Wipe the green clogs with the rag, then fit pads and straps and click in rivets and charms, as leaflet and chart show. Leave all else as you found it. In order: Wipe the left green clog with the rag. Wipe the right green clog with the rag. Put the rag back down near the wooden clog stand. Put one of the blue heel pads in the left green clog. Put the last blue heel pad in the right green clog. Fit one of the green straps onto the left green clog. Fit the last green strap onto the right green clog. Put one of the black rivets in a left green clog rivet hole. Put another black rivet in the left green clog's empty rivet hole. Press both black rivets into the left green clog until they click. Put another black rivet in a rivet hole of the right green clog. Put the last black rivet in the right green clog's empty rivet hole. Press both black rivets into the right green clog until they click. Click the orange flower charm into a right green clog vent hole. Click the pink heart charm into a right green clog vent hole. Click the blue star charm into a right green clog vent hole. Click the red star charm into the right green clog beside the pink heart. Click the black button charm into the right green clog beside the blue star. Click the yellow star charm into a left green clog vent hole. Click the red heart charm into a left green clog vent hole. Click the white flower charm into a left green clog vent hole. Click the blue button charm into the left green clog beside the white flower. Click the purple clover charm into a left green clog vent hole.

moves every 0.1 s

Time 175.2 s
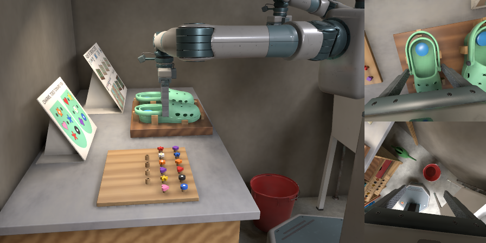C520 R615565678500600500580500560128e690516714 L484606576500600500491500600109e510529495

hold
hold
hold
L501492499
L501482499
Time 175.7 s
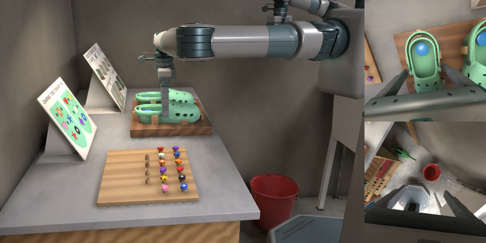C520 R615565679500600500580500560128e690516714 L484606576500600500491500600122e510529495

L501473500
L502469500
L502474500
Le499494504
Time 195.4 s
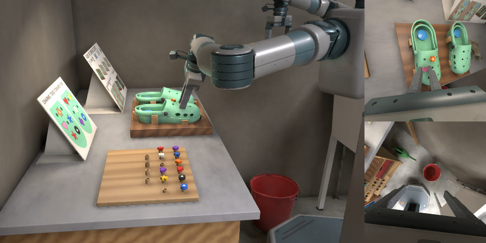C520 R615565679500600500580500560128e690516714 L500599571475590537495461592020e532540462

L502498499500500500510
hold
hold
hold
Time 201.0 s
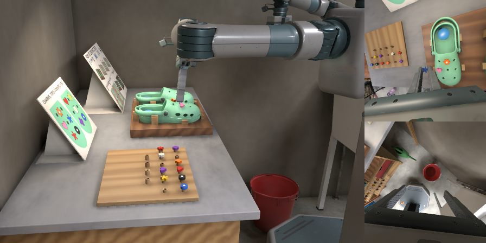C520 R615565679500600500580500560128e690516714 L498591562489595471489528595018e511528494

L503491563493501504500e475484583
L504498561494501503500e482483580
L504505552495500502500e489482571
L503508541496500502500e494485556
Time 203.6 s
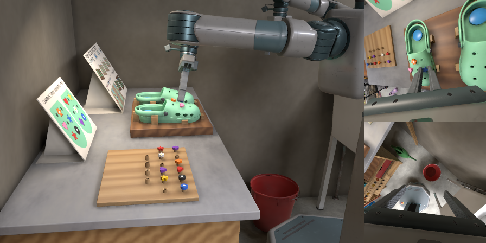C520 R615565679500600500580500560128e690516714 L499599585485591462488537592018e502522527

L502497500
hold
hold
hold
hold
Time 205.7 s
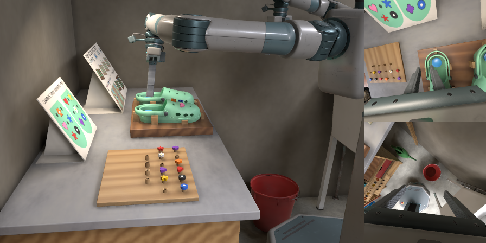C520 R615565678500600500580500560128e690516714 L469589564491597476489523597030e507523503

L482516441508500498500
L489520440508500498500
L496522440508500497500
L504524440507499497500
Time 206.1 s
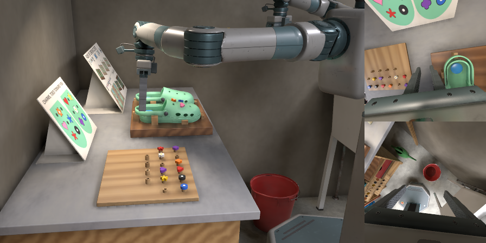C520 R615565678500600500580500560128e691516714 L465596544495599486490514599030e515530484

L510525441507499497500
L518526443507499498500
L525527446507500498500e540524452
L532525452507500498500e542522454
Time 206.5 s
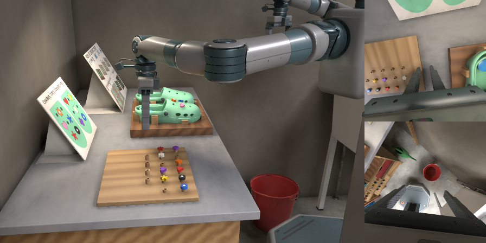C520 R615565678500600500580500560128e691516714 L471605524498600494489506599030e527537467

L537523460506500498500e541522460
L535518469504500498500e536517468
L530513478503500498500
L519507488
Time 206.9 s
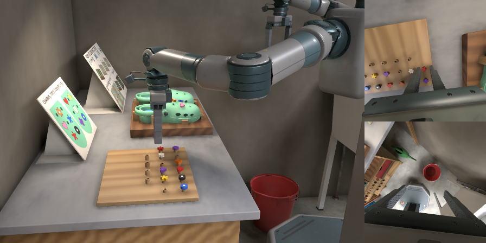C520 R616565678500600500580500560128e691516714 L482612514500600499489500599030e541544454

hold
hold
hold
hold
L502505499
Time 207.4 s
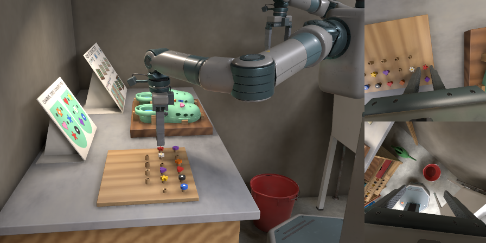C520 R615565679500600500580500560128e690516714 L483613513500600500489500599030e543544453

L502511499
L502514499
L501513500
L501508500
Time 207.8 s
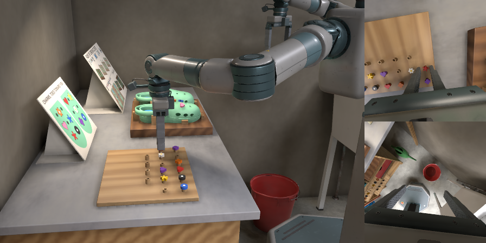C520 R615565678500600500580500560128e690516714 L483617513501600500489500599030e543544453

hold
hold
hold
L501498500500500501470
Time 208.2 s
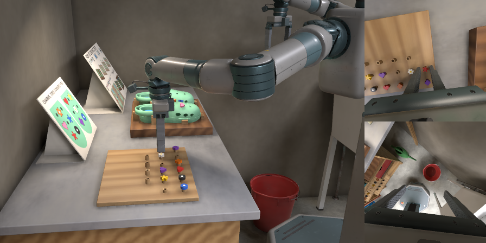C520 R616565678500600500580500560128e691516714 L483618513500600500489500599030e543544453

hold
hold
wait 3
L501498500
L502491501
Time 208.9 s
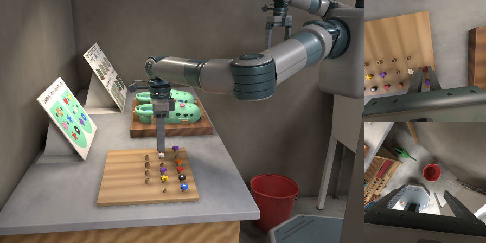C520 R615565678500600500580500560128e691516714 L483618513500600500489500599019e543544453

L503482503
L507473513501501501500e498500501
L512467524503500502500e496500503
L517464537504500503500e492502507
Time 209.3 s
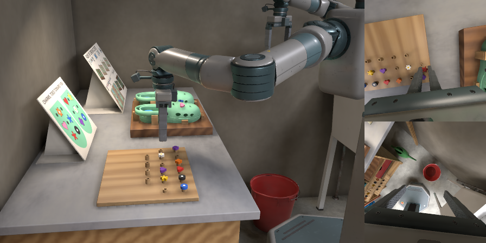C520 R615565678500600500580500560128e691516714 L485609518498600502490498599019e543544453

L522463546505500504500
L525465553505501505500
L527468556506500505500
L527470558507500505500
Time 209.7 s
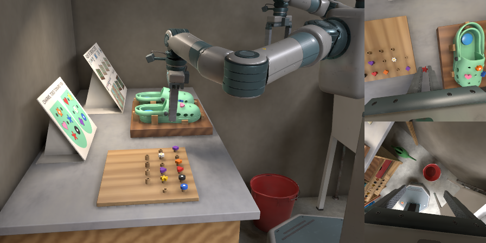C520 R616565679500600500580500560128e690516714 L493598536492599507490492599019e539543456

L527473559507500505500e477493521
L528476561507501505500
L528480561507501505500
L528488559506500505500
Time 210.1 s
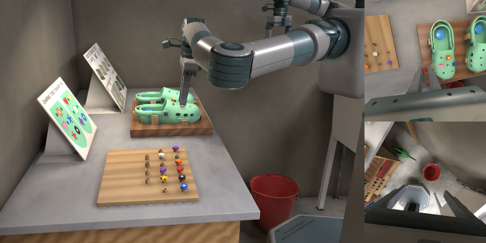C520 R615565678500600500580500560128e690516714 L502590557485598514491484598019e530539464

L526496555506500504500
L522504545505500503500
L516508533
L510508519
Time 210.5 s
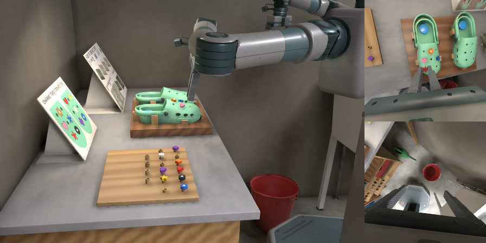C520 R615565679500600500580500560128e690516714 L508592571482597519491480598019e522534473

hold
hold
L502499500
hold
hold
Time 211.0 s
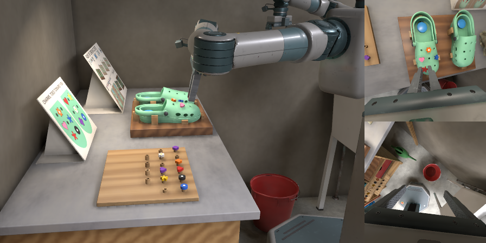C520 R615565678500600500580500560128e690516714 L509593573482596519492479597019e521533475

L502506503
L503512505501501501500
L502516505
L501514504
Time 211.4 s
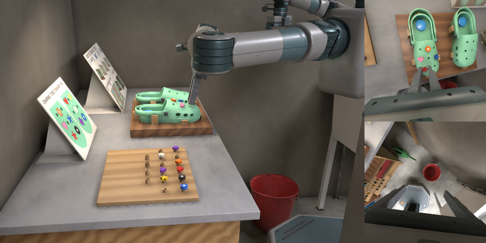C520 R615565679500600500580500560128e690516714 L509597574482596520492478597019e521533475

L500512503
L500510502500500500500
L499509502
L499509502
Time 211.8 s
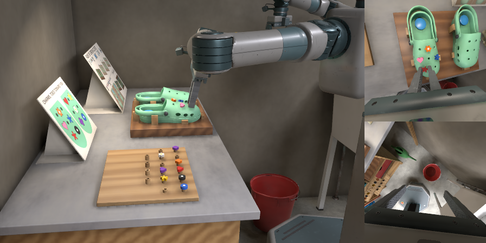C520 R616565678500600500580500560128e690516714 L509599575481596520493478597019e520533476

L499509502
hold
hold
L501502500
L502498499
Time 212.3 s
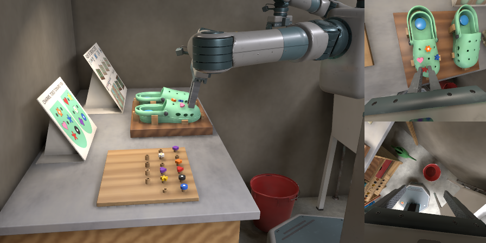C520 R616565678500600500580500560128e690516714 L509600575481596520493478597018e520533476

L502497499
hold
hold
hold
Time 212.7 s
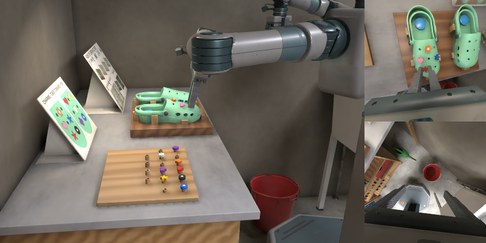C520 R615565679500600500580500560128e690516714 L509599575482596520492478597018e520533476

hold
hold
L501498500500500500512
hold
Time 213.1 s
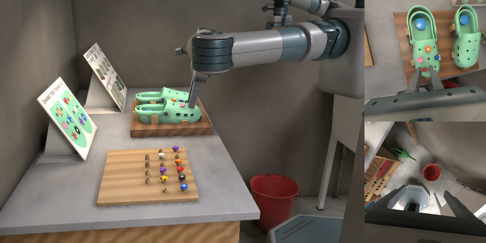C520 R615565679500600500580500560128e690516714 L509599575482596520493478597031e520533476

hold
hold
L501494497
L500486494
L494478485499500500500
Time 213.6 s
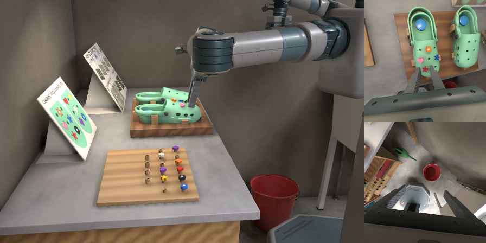C520 R615565679500600500580500560128e690516714 L509598574482596520492478597030e521533475

L484474475499500499500
L476476461498500498500e520514476
L473482450497500498500
L475488442497499498500
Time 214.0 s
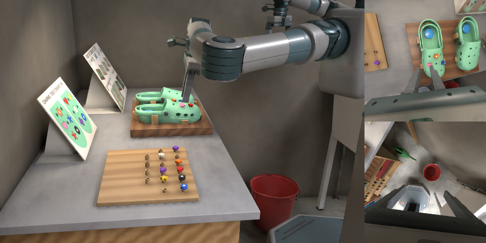C520 R616565678500600500580500560128e690516714 L502590563484597519492480598030e527537467

L479495437496499498500
L483500434496499497500
L486504433496500497500e534518471
L489507433496500497500e534517473
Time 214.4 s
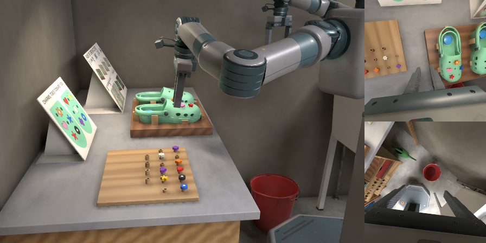C520 R616565678500600500580500560128e690516714 L495589541487598515491484598030e539543456

L491509433495500497500e531516478
L493512433495500497500e531512479
L495513433495499497500e532512480
L498515433495499497500e533502479
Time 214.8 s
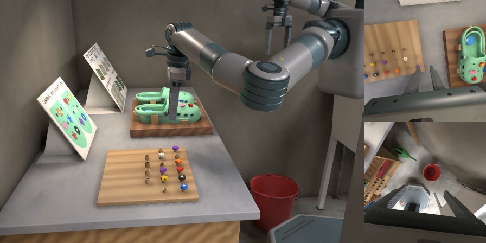C520 R615565678500600500580500560128e690516714 L492593519491599511491489599030e550549448

L499516433495499497500e533494479
L501517433495500497500e531492481
L503519434496500497500e531496483
L506520435496500497500e529501486
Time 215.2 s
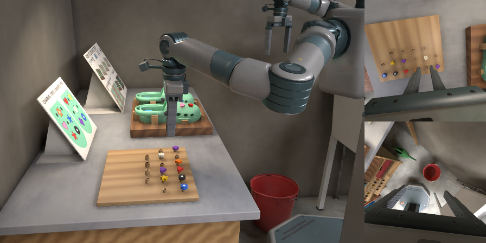C520 R616565678500600500580500560128e691516714 L492599496495600506490493599030e562548441

L509522436496500497500e530503487
L513523439496500498500e530503488
L518523444497499498500e533505488
L520521453497499499500e530504490
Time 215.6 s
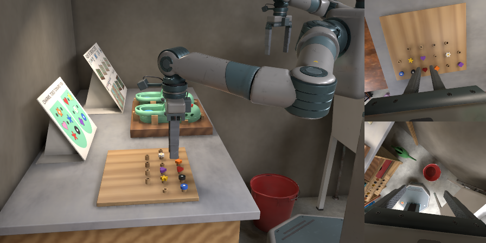C520 R615565678500600500580500560128e690516714 L495608475498600502490497599030e573549437

L519518464498500499500e526504492
L515512476498500499500e517502495
hold
L504502496
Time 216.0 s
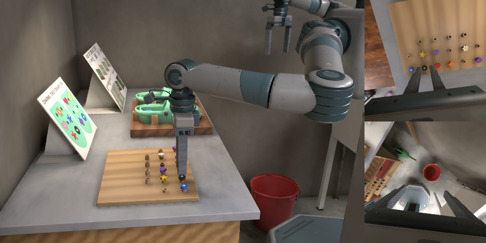C520 R616565678500600500580500560128e690516714 L500613465500600501490499599030e580550435

L502500499
hold
hold
L502504500
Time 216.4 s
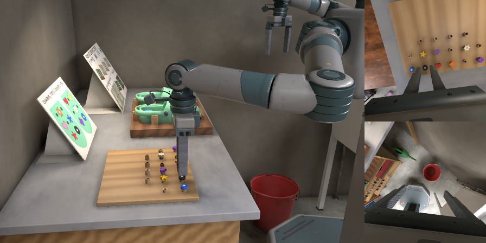C520 R615565678500600500580500560128e690516714 L501613465500600500489500599030e580550435

L502510499
L502514499
L501513499
L501508500
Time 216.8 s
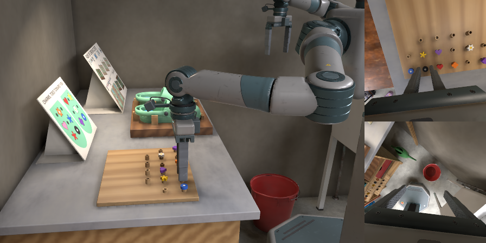C520 R615565678500600500580500560128e690516714 L501618465500600500489500599030e580551435

hold
hold
hold
L501499500500500500470
hold
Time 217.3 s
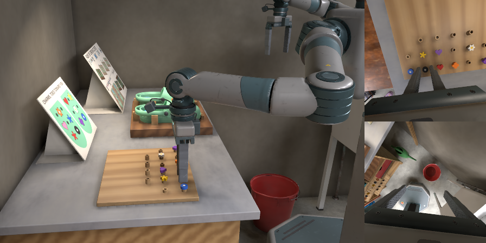C520 R616565678500600500580500560128e690516714 L501618465500600500489500599019e580551435

hold
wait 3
L501497500
L501491501e497500501
L502483504e496498501
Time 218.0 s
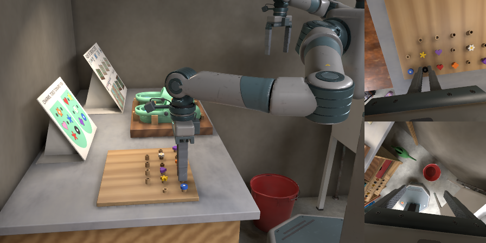C520 R615565678500600500580500560128e690516714 L501618465500600500489500599018e580551435

L502477516499500501500e494496501
L503475530e487494503
L504475545498500501500e480493505
L504475554498500501500e472482507
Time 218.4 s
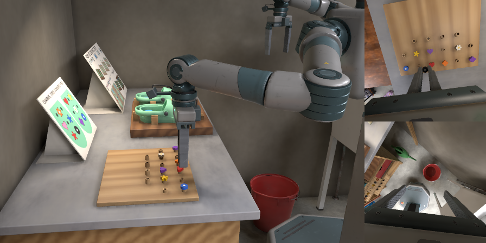C520 R616565678500600500580500560128e690516714 L501610473499600499489501599018e577549435

L505476560497501501500e466474509
L505477563497501501500e461475512
L506479564497500501500e457485517
L506481564497500501500e454492521
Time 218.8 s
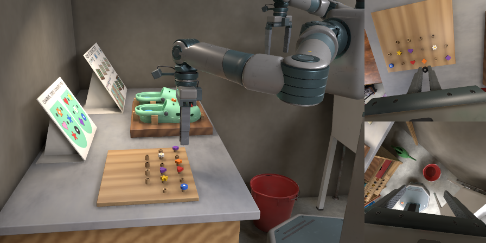C520 R616565679500600500580500560128e690516714 L502602494497600494490506599018e565542439

L505482564497500502500
L505483564497501502500
L505484564497501502500
L505484564497500502500
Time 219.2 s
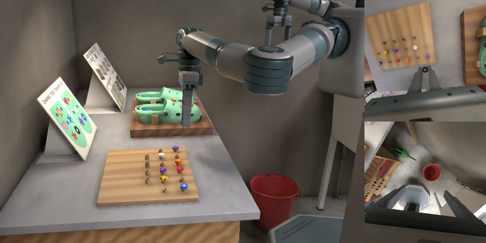C520 R615565678500600500580500560128e690516714 L503597516495599490490510599018e548538449

L506485565497500502500e442489549
L506486565496500502500
L506488565496501502500
L505488565496501502500
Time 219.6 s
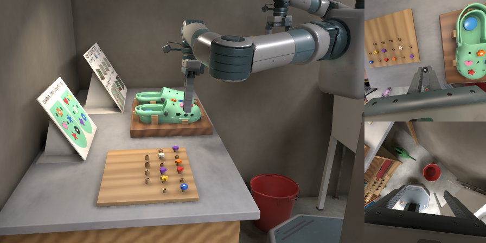C520 R615565679500600500580500560128e690516714 L505592538492599485490514598018e528534466

L505490566497500502500
L506491566497500502500e458486570
L506494566497500502500e461486572
L505496565497500502500e467485573
